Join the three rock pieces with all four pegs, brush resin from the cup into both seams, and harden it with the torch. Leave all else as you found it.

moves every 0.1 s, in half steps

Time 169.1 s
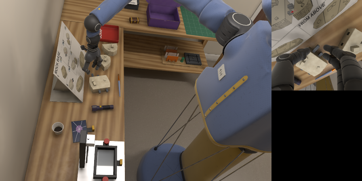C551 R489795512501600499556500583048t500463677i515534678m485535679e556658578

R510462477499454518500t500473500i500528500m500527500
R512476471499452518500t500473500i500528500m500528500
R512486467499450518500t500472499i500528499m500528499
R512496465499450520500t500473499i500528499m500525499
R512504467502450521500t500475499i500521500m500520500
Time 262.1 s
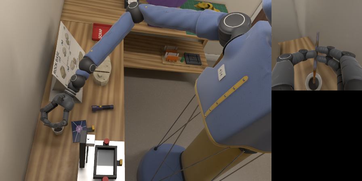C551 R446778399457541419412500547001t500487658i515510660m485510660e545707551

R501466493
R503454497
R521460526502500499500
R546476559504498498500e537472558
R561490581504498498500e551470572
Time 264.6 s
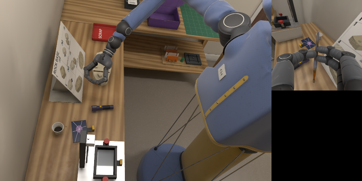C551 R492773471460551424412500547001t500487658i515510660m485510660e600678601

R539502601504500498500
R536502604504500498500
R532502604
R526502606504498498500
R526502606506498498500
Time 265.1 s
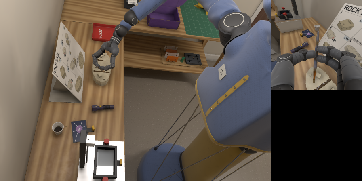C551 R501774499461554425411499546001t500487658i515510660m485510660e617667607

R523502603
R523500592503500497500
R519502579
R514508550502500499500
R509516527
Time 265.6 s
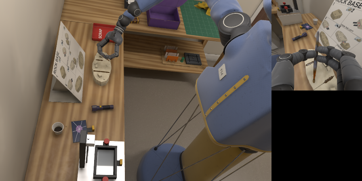C551 R506776523462556427411500546001t500487658i515510660m485510660e627661609

R503512507
hold
hold
hold
R507508506502500499500
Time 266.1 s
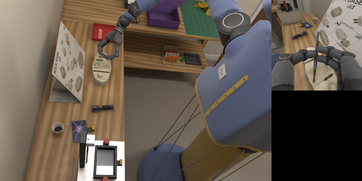C551 R506778524462556427411500546001t500487658i515510660m485510660e627661609

R510520513
R509522511i500483489m500487494
R507516506
R499506503
R492500501
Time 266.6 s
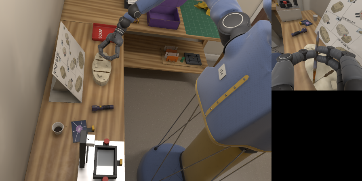C551 R507783527462557427411500546001t500487658i515511660m485510660e626662609

R488498498
R486498497
R486498497
R488498496
R488496496
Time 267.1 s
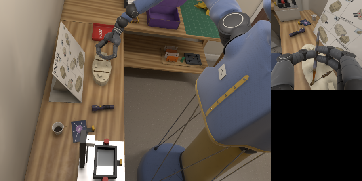C551 R503783527462557427411500546001t500487658i515511660m485510660e624664608

R488496496
R488498498
R488498498
R488498498
R488498496
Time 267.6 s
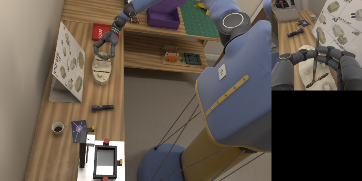C551 R500783527462557427411500546001t500487658i515511660m485510660e621665608

R486498497
R486498497
R487498499
R488496498
R488496498
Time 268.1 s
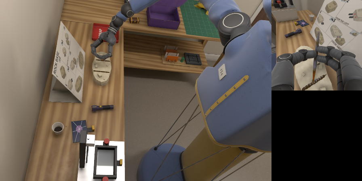C551 R496783527462558427411500546001t500487658i515511660m485510660e619667607

R488496496
R488488492
R486478486
R473480487e476502495
R460488493
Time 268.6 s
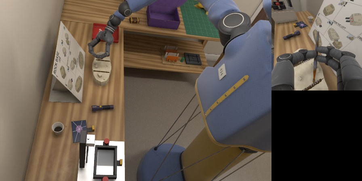C551 R491780525462557427411500546001t500487659i515510660m485510660e616668607

R463498500
R481510506
R494512507
R502510506
R501504502
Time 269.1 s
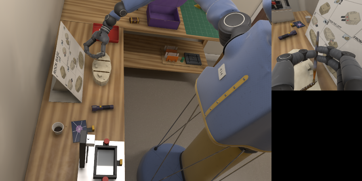C551 R485783526462557427411500546001t500487658i515510660m485510660e611670605

R496500500
R490500497
R488498498
R488498498
R492496497
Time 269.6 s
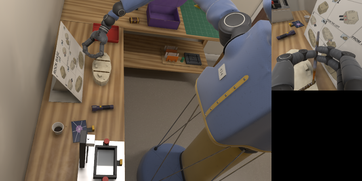C551 R482783527462557427411500546001t500487658i515511660m485510660e609671604

R496486491499500503500
R504474488
R521470494
R538474504
R539480506
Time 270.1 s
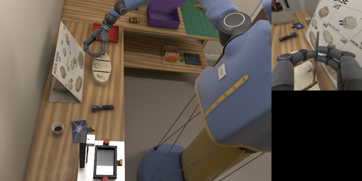C551 R486778526461557427412500547001t500487659i515510660m485510660e614668606

R529486503
R515492500
hold
hold
hold
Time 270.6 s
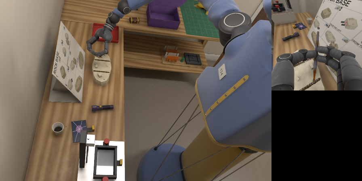C551 R489777526461557427411500547001t500487659i515510660m485510660e617666607

R510482494504498500500
R522472485513496499500
R545492467527490498500
R566522449542484496500
R576538443550480495500
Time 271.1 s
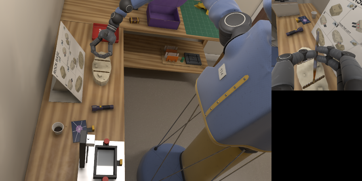C551 R498777520467570437409493540001t500487659i515510660m485510660e619664607

R578542442551478492500
R579544440550476490500
R579544440549474488500
R581544439550474486500e408530471
R579544440548474485500
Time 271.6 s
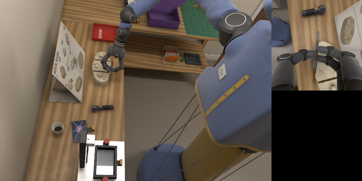C551 R520790506484594469402488514001t500487659i515510660m485510660e605669603

R573544440545474484500
R572546443542474481500
R555554456533480485500
R536566472522488491500
R522568485513494495500
